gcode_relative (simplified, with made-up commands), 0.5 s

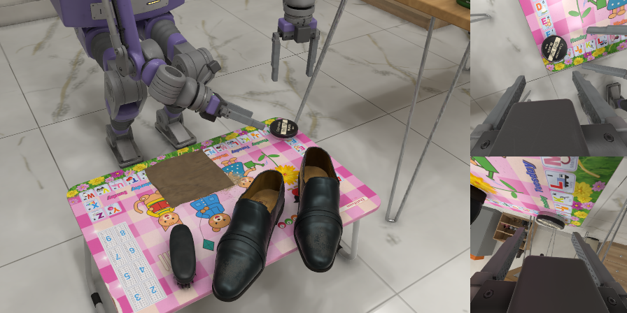R 472 115 340, 32 81 -49, -94 23 -23, 80. L 480 219 445, 0 0 -100, -26 -97 0, 80. Camera 1243 -422 979, -66 41 -63, 52 85 1

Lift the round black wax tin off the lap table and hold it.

T1 G91 G1 X2.5 Y30.1 Z-11.1 A8.1 B10.3 C-8.6 S79.9
